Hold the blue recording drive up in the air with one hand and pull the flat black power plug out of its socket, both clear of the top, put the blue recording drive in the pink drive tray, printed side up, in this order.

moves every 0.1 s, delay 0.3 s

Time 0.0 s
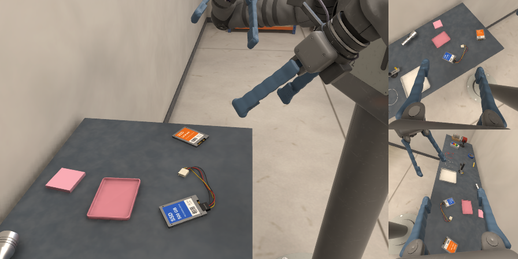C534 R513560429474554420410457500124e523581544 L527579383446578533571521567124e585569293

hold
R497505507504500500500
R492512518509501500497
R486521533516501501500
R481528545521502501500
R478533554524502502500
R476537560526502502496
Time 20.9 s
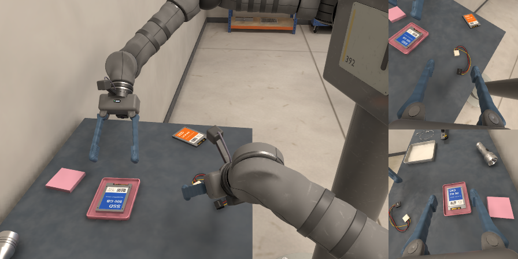C534 R445635413495565424400500507090e506555509 L504636391474571566593501537100e590609306

hold
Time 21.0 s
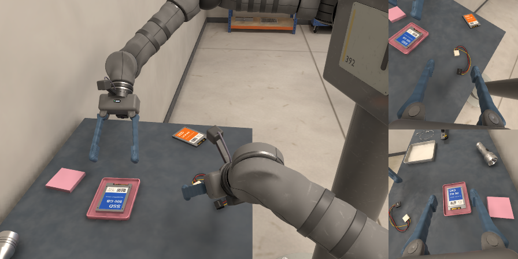C534 R445635413495565424400500507090e506555509 L504636391474571566593501537100e590609306

done
